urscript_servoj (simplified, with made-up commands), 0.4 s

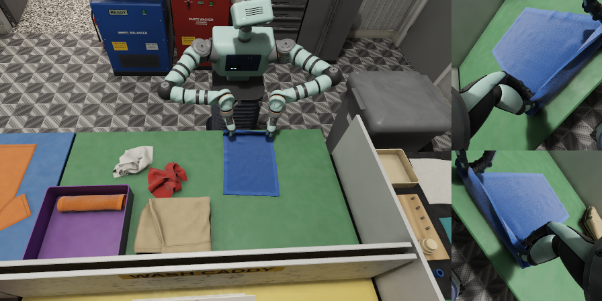R joints 80 53 -64 120 92 -98 102, 466 -80 849, -26 0 -97, 94 23 -25, 3, tips 14 33 103, 17 48 104, 3 49 104. L joints 97 62 -86 121 91 -82 104, 477 117 847, -27 0 -96, -96 10 27, 0, tips 11 -33 103, 18 -46 104, 3 -46 104. Torso joints 163. Base. Camera 1370 -212 1953, -58 7 -81, 6 100 5
right: servoj([1.3993, 0.9294, -1.1195, 2.1000, 1.6041, -1.7190, 1.7771])
right: rq_move(246)
right: set_thumb([0.014, 0.033, 0.103])
right: set_index([0.017, 0.048, 0.104])
right: set_middle([0.003, 0.049, 0.104])
left: servoj([1.6983, 1.0778, -1.5011, 2.1056, 1.5954, -1.4331, 1.8195])
left: rq_move(254)
left: set_thumb([0.011, -0.033, 0.103])
left: set_index([0.018, -0.046, 0.104])
left: set_middle([0.003, -0.046, 0.104])
set_torso([0.163])
set_base([0.000, 0.000, 0.0000])

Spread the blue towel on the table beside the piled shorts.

right: servoj([1.4286, 0.8753, -1.1298, 1.8655, 1.8735, -1.7193, 1.6077])
right: rq_move(255)
right: set_thumb([0.014, 0.039, 0.101])
right: set_index([0.018, 0.044, 0.103])
right: set_middle([0.003, 0.048, 0.104])
left: servoj([1.6951, 1.0022, -1.4990, 1.8543, 1.9105, -1.4481, 1.5667])
left: rq_move(255)
left: set_thumb([0.013, -0.042, 0.100])
left: set_index([0.017, -0.042, 0.103])
left: set_middle([0.004, -0.044, 0.103])
set_base([0.000, 0.000, 0.0003])
